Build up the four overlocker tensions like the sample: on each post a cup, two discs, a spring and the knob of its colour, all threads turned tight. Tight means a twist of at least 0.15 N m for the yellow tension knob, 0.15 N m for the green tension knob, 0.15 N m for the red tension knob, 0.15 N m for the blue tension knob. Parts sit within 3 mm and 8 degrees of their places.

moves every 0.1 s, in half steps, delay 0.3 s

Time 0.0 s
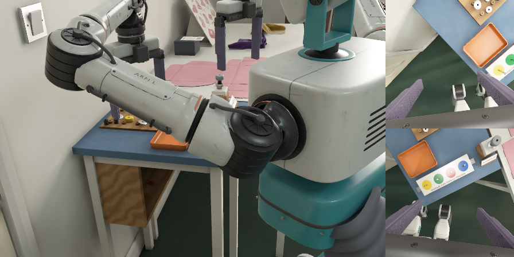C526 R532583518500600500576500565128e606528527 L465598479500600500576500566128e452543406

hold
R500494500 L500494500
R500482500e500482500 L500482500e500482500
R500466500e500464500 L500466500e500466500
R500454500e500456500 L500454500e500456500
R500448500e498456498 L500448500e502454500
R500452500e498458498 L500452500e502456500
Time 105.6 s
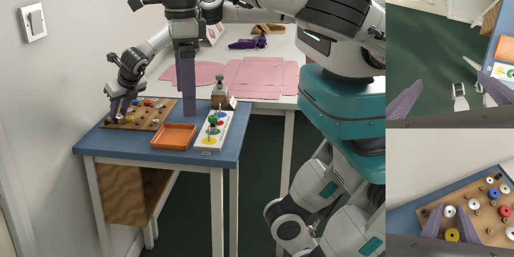C526 R432636554464583543575498566028e514551565 L496578440500600500488500599128e550523389

R500500500500500500492
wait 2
R500486500
R504470500
R520460496496500498500
R540460489494502496500
R566466483492502494500
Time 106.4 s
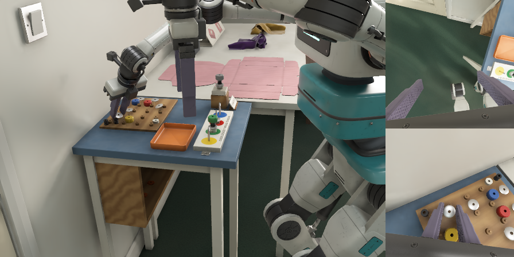C526 R433632554464583543575498566027e514549566 L496578440500600500488500599128e550523389

R588478479492502492500
R598488476490504490500
R602494474490504490500
R604496474490504490500
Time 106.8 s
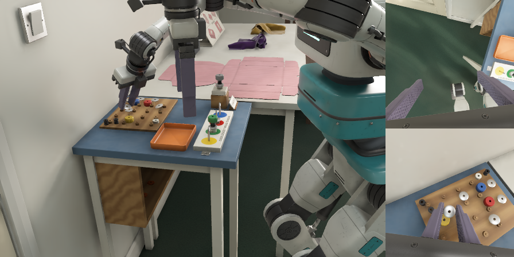C526 R444625551466586539576500566027e516542573 L496578440500600500488500599128e550523389

R604496474490504490500
R604496474492504490500e514482524
R602496474492504490500e514482522
R604496474490502490500e514490522
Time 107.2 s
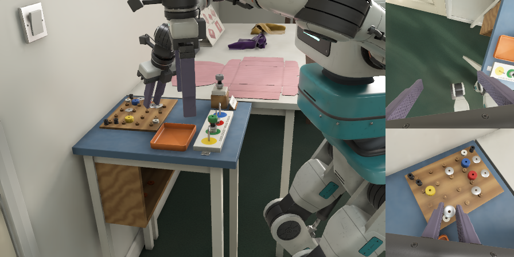C526 R469624545473591532577500564027e522536585 L496578440500600500488500599128e550523389

R602496474490502490500e514492522
R602494474490504490500e512492518
R600492474490504490500e510492514
R590492479490504490500
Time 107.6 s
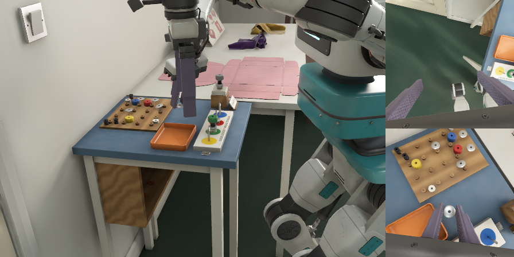C526 R489622540478594527578500563027e524533589 L496578440500600500488500599128e550523389

R576496483490504490500
R552506487492502492500
R532516491494502494500
R516514496
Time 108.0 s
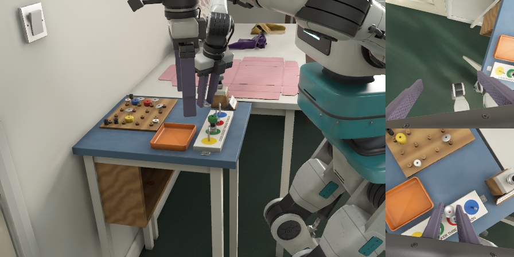C526 R509620535484597520580500561027e527532592 L496578440500600500488500599128e550523389

R504506498498500498500
hold
hold
R498502500
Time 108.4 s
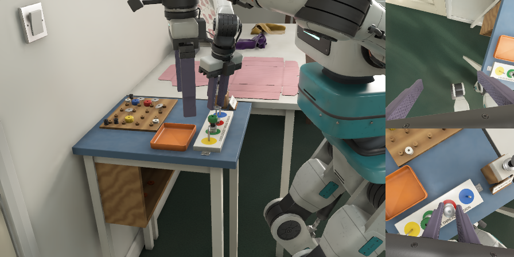C526 R516623534488598517580500560027e528533594 L496578440500600500488500599128e550523389

R498506500
R500508500
R500512500
R500518500
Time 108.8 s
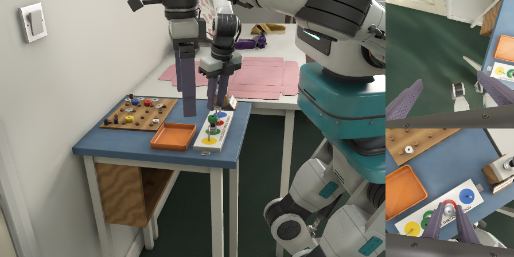C526 R515623534488598516580500560027e528534594 L496578440500600500488500599128e550523389

R500522500
R500524500
R500524500
R500520500
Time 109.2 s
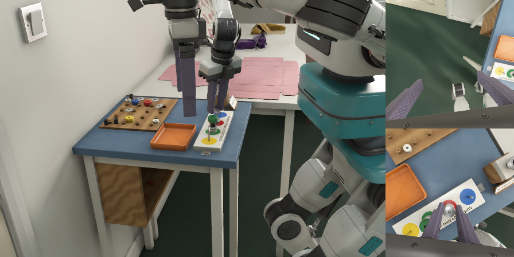C526 R515626534488598516580500560027e527535594 L496578440500600500488500599128e550523389

R500514500
hold
hold
hold
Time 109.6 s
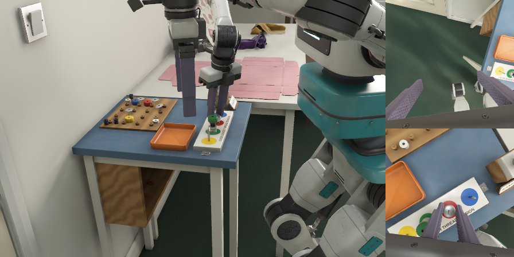C526 R515631534488598516580500560027e526538593 L496578440500600500488500599128e550523389

R500500500500500500510
R500500500500500500506
hold
hold
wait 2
